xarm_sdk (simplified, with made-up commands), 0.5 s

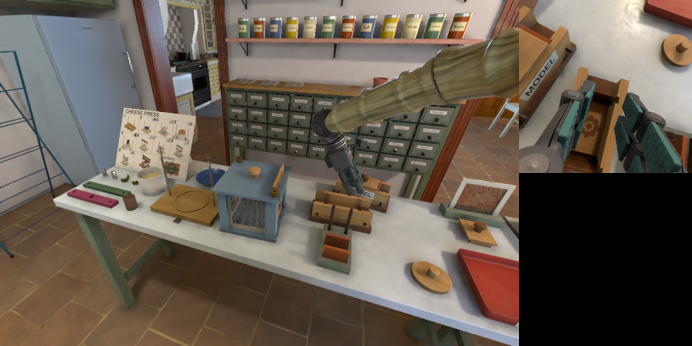R 816 -229 153, -11 -50 -86, -98 21 0, 36. Base. Camera 140 10 581, 86 10 -51, 11 -99 0
arm.set_servo_cartesian([815.8, -229.1, 152.7, -179.8, -30.6, -102.5])
arm.set_gripper_position(270)
base.move(0.0, 0.0, 0.0)

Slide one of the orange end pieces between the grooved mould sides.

arm.set_servo_cartesian([718.5, -186.5, 167.8, -180.4, -28.7, -103.0])
base.move(0.2, 0.0, 0.0)
